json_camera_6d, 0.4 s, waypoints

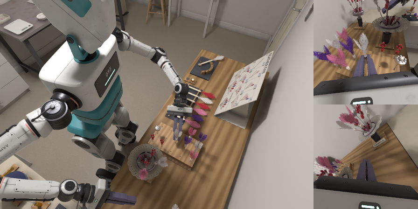R -100 398 785, 87 33 37, -46 82 34, 4. L 104 176 999, -10 99 1, -99 -10 8, 11. Base. Camera 1006, -1 -58 -82
{"right": {"position": [-0.100, 0.398, 0.785], "rotation": [0.188, 0.463, -0.866, -0.457, 0.822, 0.340], "gripper": 0.004}, "left": {"position": [0.104, 0.176, 0.999], "rotation": [-0.083, -0.003, -0.997, -0.991, -0.104, 0.082], "gripper": 0.011}, "base": [0.000, 0.000, 0.000]}

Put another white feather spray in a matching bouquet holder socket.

{"right": {"position": [-0.100, 0.398, 0.785], "rotation": [0.188, 0.463, -0.866, -0.457, 0.822, 0.340], "gripper": 0.007}, "left": {"position": [0.087, 0.146, 0.944], "rotation": [-0.183, 0.062, -0.981, -0.982, -0.067, 0.178], "gripper": 0.008}, "base": [0.000, 0.000, 0.000]}
